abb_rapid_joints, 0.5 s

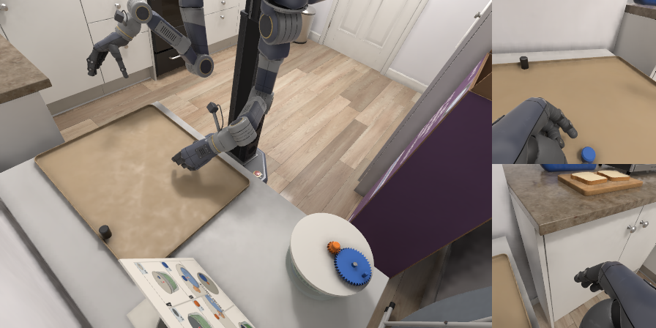R joints -65 18 70 129 -17 -90 41, 448 -198 159, 33 39 -86, 67 -74 -7, 96, tips 15 -12 123, 21 106 124, 4 106 125, -13 107 122, -28 104 102. L joints 75 -3 -48 104 46 -80 -11, 430 174 44, 1 -65 -76, -100 -1 0, 21, tips 15 -21 125, 15 -72 125, 7 -44 74, -10 -40 66, -21 -39 60. Torso joints 508. Base. Camera 786 674 726, -55 -37 -75, -68 72 14
T_ROB_R: MoveAbsJ [-64.8,17.7,69.6,128.8,-17.0,-89.8,41.2], vmax, fine, tool0;
T_ROB_R: g_MoveTo 96.0;
T_ROB_R: Set_thumb [15.0,-12.0,123.1];
T_ROB_R: Set_index [21.1,105.7,124.2];
T_ROB_R: Set_middle [4.0,106.3,125.3];
T_ROB_R: Set_ring [-12.5,106.7,121.6];
T_ROB_R: Set_little [-28.1,104.4,102.2];
T_ROB_L: MoveAbsJ [74.6,-3.3,-47.8,104.4,45.7,-80.3,-11.3], vmax, fine, tool0;
T_ROB_L: g_MoveTo 21.5;
T_ROB_L: Set_thumb [15.2,-21.5,124.6];
T_ROB_L: Set_index [14.9,-72.1,125.4];
T_ROB_L: Set_middle [6.6,-43.7,74.3];
T_ROB_L: Set_ring [-10.0,-40.1,66.0];
T_ROB_L: Set_little [-21.1,-39.2,59.5];
Set_torso [507.8];
Set_base [0.0,0.0,0.0];

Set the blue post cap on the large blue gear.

T_ROB_L: MoveAbsJ [77.4,-8.2,-50.5,101.8,42.7,-76.8,-16.1], vmax, fine, tool0;
T_ROB_L: g_MoveTo 21.6;
T_ROB_L: Set_thumb [15.1,-21.5,124.9];
T_ROB_L: Set_index [14.9,-73.0,125.8];
T_ROB_L: Set_middle [6.5,-43.2,73.8];
T_ROB_L: Set_ring [-10.1,-39.8,65.1];
T_ROB_L: Set_little [-20.8,-39.2,59.7];
